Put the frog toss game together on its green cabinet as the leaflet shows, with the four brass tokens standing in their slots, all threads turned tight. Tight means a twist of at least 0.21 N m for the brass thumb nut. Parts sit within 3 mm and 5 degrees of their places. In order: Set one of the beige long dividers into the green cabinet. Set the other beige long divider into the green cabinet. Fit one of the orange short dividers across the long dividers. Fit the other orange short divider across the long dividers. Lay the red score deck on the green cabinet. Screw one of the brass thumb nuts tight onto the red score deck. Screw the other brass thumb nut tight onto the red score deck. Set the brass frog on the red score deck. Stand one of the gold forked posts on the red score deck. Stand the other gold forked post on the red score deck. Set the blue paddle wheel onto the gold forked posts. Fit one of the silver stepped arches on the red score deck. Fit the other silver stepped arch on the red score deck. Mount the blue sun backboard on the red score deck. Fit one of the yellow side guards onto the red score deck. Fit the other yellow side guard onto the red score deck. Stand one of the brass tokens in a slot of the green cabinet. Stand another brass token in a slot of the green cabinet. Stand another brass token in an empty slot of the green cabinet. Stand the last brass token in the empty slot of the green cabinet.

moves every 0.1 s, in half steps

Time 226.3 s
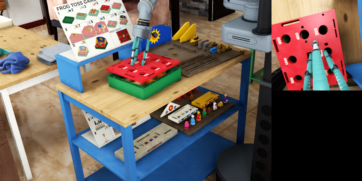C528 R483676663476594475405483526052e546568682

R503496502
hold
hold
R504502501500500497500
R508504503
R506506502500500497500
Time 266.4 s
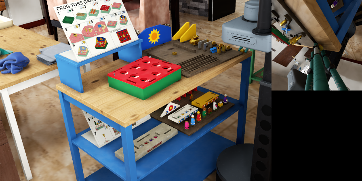C528 R644697738446559440539581545030e676605750

R500470500502498501500
R494442498506496502500
R473428492513492503500
R447428483519488502500e461390485
R423442477522484502500
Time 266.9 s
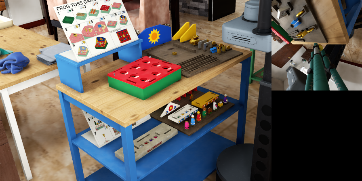C528 R638684737448564444535576555030e672585748

R410460472522482505500
R401476470522482505500
R398484470523482503500
R398486470524480501500
R398486470526480503500
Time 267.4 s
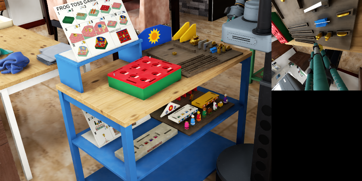C528 R613677729456575451523562575030e650566742

R398488470526478503500
R400488472524476501500e414466447
R401488470523476500500e417468444
R401486470523476500500e416468448
R401488470523476500500
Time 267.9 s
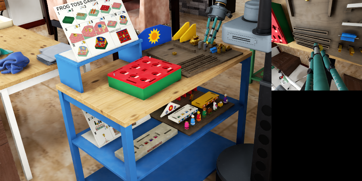C528 R586674721466586462505543590030e626556730

R400488472523476500500
R403488471522474497500
R403488471522474497500
R401488470521474496500
R401488470521474496500
